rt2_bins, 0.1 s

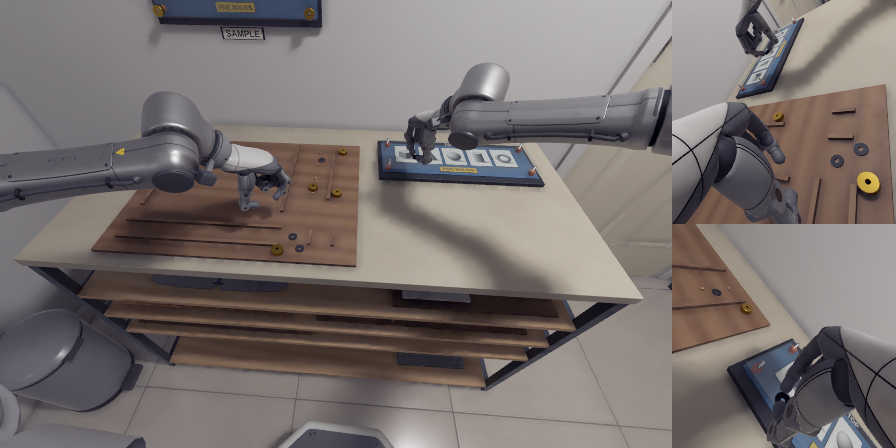R 764 -125 85, 1 0 -100, 88 48 1, 4, tips 17 36 122, 19 65 124, 7 48 70, -11 46 62. L 561 203 87, 0 0 -100, -67 74 0, 18, tips 16 -25 122, 18 -72 123, 7 -47 80, -11 -44 71. Base. Camera 134 9 518, 66 7 -75, 11 -99 0

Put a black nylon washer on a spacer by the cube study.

0 130 109 128 128 128 121 255 128 128 128 128 128 128 128 128 128 128 128 128 122 117 123 129 128 114 224 128 128 128 128 128 128 128 128 128 128 128 128 128 128 128
